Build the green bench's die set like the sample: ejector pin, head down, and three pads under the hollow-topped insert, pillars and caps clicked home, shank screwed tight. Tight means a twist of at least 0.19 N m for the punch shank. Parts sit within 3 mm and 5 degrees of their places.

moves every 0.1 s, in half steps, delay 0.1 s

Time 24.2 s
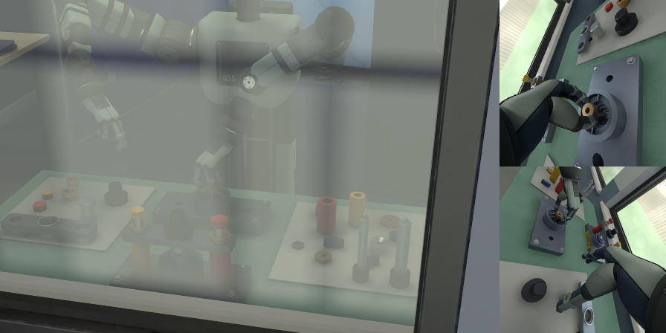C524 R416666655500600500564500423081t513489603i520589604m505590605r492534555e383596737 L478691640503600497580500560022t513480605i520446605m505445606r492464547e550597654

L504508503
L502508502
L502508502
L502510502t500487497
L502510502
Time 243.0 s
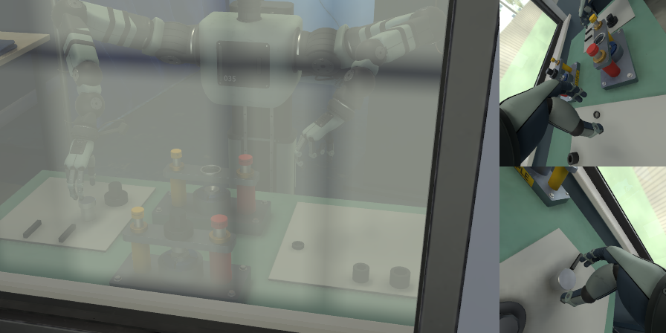C524 R401689638500600500476500403065t513500604i520578605m505578605r492534555e385604717 L538668626500600500592500539056t512495605i520427605m505427605r491466555e609603681

hold
hold
R499510504498500502500t500502500i500499500m500498500
R499520504t500505500i500495500m500495500
R499526504t500505500m500495500
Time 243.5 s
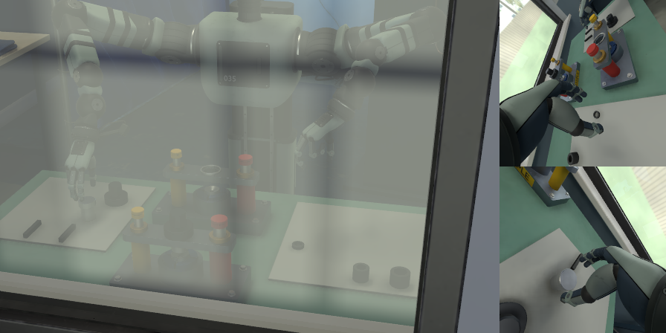C524 R401691638500600500476499403062t513502604i520577605m505576605r492534555e385605717 L538668626500600500592500539056t512495605i520427605m505427605r491466555e609603681

R500524502498500500500t500505500i500495500m500495500
R500518502t500505500i500495500m500495500
R500514502t500505500i500495500m500495500
R500508502t500505500i500495500m500495500
R502506502t500505500i500495500m500495500
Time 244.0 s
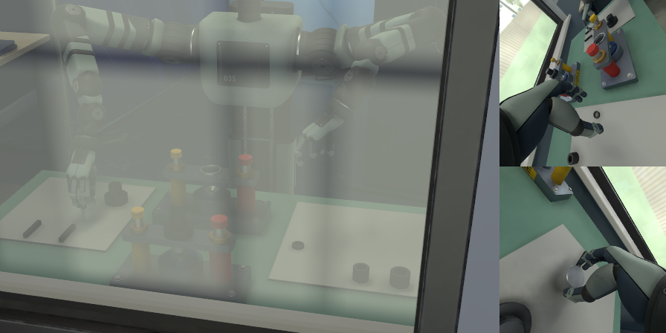C524 R401696638500600499476499403047t513509604i520569605m505569605r492534555e384607715 L538668626500600500592500539056t512495605i520427605m505427605r491466555e609603681

Rt500504500i500495500m500495500
Rt500504500i500495500m500495500
Rt500504500i500495500m500495500
Rt500499500i500494500m500501500
Rt500506499i499497499m500497499
Rt501513498i499495499m500494498r500500498
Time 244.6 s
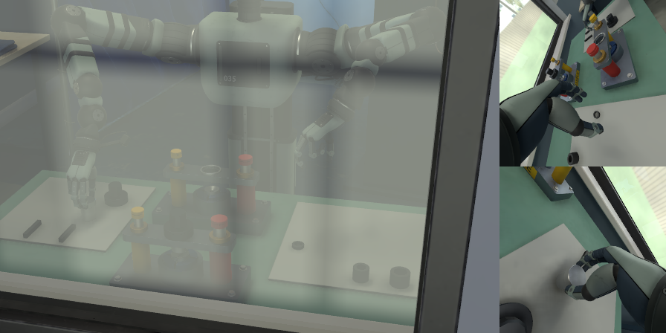C524 R401697638500600499476499403038t513512605i520562606m505564605r492534555e384607715 L538668626500600500592500539056t512495605i520427605m505427605r491466555e609603681

Rt501514498
Rt501512498r500500498
Rt501513498i499493499m500493499r500500498
Rr500500498
R500496502r500500498
R500486502500498500500
